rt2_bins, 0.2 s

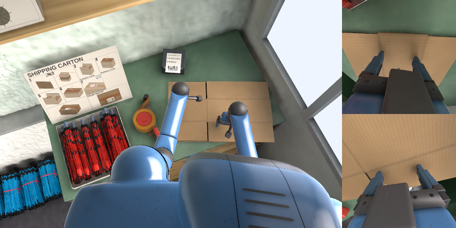R 521 -25 34, 5 2 -100, 13 -99 -1, 94. L 536 225 30, 0 -1 -100, 99 12 0, 80. Base. Camera -25 109 1416, 35 10 -93, 28 -96 0

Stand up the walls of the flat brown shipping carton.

0 145 102 134 133 131 132 0 126 141 133 128 127 133 38 128 128 128
